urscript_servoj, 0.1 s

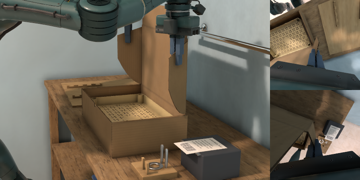R joints 78 27 -64 71 73 -105 0, 570 -188 274, 1 0 -100, 62 -78 0, 3. L joints 93 43 -90 83 92 -92 12, 534 245 272, 1 0 -100, 48 88 1, 3. Torso joints 401. Base. Camera 185 -1273 493, 23 94 -26, 97 -24 0
servoj([1.3659, 0.4769, -1.1148, 1.2359, 1.2660, -1.8346, 0.0011]) # right
rq_move(249) # right
servoj([1.6231, 0.7434, -1.5726, 1.4505, 1.5978, -1.6004, 0.2042]) # left
rq_move(249) # left
set_torso([0.401])
set_base([0.000, 0.000, 0.0000])

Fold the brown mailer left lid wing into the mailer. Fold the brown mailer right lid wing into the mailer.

servoj([1.3783, 0.4748, -1.1513, 1.2783, 1.3034, -1.8198, 0.3727]) # right
rq_move(245) # right
servoj([1.6213, 0.7242, -1.5693, 1.4788, 1.6072, -1.5997, 0.5663]) # left
rq_move(245) # left
set_base([0.000, 0.000, -0.0002])
